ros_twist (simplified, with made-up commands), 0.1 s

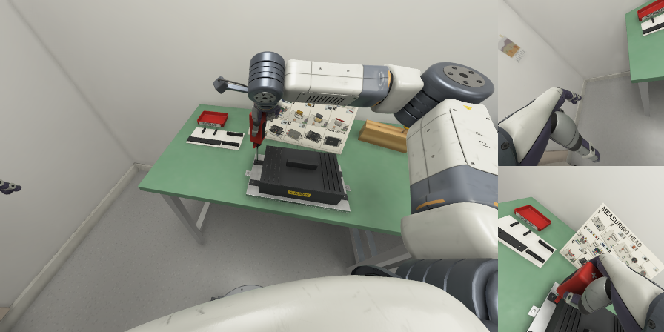R 551 -154 182, 2 0 -100, 92 -40 2, 33, tips 30 21 124, 22 71 125, 5 67 124, -11 43 56, -22 41 51. L 394 455 188, 0 1 -100, -98 -20 0, 96, tips 15 12 123, 23 -106 124, 7 -106 126, -10 -41 66, -22 -39 59. Base. Head -13 49. Camera 125 -17 508, 64 -15 -75, -23 -97 0

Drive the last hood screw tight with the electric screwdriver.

right_twist: {linear: {x: 0.000, y: 0.000, z: 0.000}, angular: {x: 0.00, y: 0.00, z: 0.00}}
right_gripper: {position: 0.018}
right_thumb: {thumb_x: 0.000, thumb_y: 0.000, thumb_z: 0.000}
right_index: {index_x: 0.000, index_y: 0.000, index_z: 0.000}
right_middle: {middle_x: 0.000, middle_y: 0.000, middle_z: 0.000}
right_ring: {ring_x: 0.000, ring_y: 0.000, ring_z: 0.000}
right_little: {little_x: 0.000, little_y: 0.000, little_z: 0.000}
left_twist: {linear: {x: 0.000, y: 0.000, z: 0.000}, angular: {x: 0.00, y: 0.00, z: 0.00}}
left_gripper: {position: 0.096}
left_thumb: {thumb_x: 0.000, thumb_y: 0.000, thumb_z: 0.000}
left_index: {index_x: 0.000, index_y: 0.000, index_z: 0.000}
left_middle: {middle_x: 0.000, middle_y: 0.000, middle_z: 0.000}
left_ring: {ring_x: 0.000, ring_y: 0.000, ring_z: 0.000}
left_little: {little_x: 0.000, little_y: 0.000, little_z: 0.000}
cmd_vel: {linear: {x: 0.000, y: 0.000}, angular: {z: 0.00}}
head: {pan: 0.00, tilt: 0.00}
